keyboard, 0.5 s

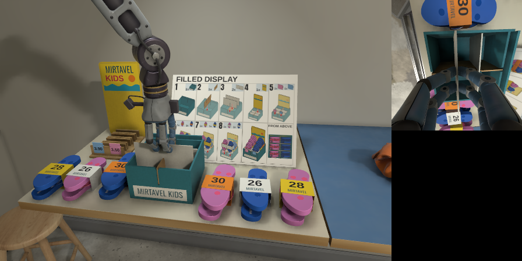R -103 338 662, 2 100 6, 22 -6 97, 0, tips 18 -5 145, 18 7 146, -18 7 145, -18 -5 146. Base. Camera 475, -2 41 91, 100 4 0

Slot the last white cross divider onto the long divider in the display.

> f35
